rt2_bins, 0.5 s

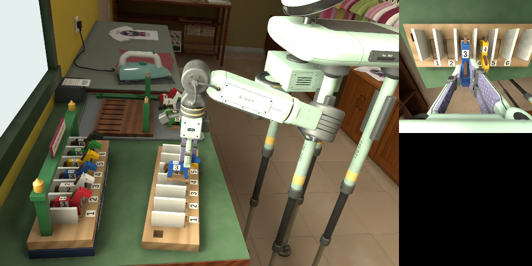R 581 289 992, 0 0 -100, -20 -98 0, 14. Base. Camera 756 1028 1524, -23 -83 -50, -97 20 10

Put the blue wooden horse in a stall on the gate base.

0 127 128 100 128 128 128 241 128 128 128
